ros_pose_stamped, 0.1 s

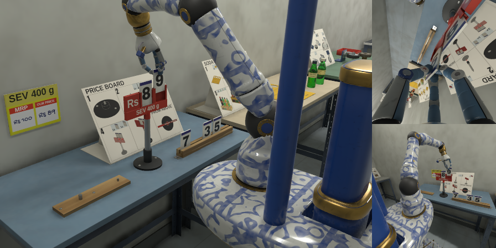R 549 -96 347, -5 -37 -93, 100 -4 -4, 0, tips 0 -11 146, 6 4 146, -5 4 146. Base. Camera -352 843 664, 59 -72 -37, -77 -64 2
pose: {position: {x: 0.5492, y: -0.0961, z: 0.3473}, orientation: {x: 0.706, y: 0.681, z: -0.150, w: 0.120}}
gripper: {position: 0.0004}
thumb: {thumb_x: 0.0000, thumb_y: -0.0112, thumb_z: 0.1464}
index: {index_x: 0.0059, index_y: 0.0036, index_z: 0.1459}
middle: {middle_x: -0.0052, middle_y: 0.0038, middle_z: 0.1458}
base: {forward: 0.0000, left: 0.0000, turn_left: 0.000}

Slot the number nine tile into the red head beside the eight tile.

pose: {position: {x: 0.5490, y: -0.0963, z: 0.3423}, orientation: {x: 0.706, y: 0.681, z: -0.150, w: 0.120}}
gripper: {position: 0.0000}
thumb: {thumb_x: 0.0000, thumb_y: 0.0009, thumb_z: 0.1402}
index: {index_x: -0.0088, index_y: -0.0049, index_z: 0.1356}
middle: {middle_x: 0.0103, middle_y: -0.0058, middle_z: 0.1353}
base: {forward: 0.0001, left: 0.0000, turn_left: 0.000}
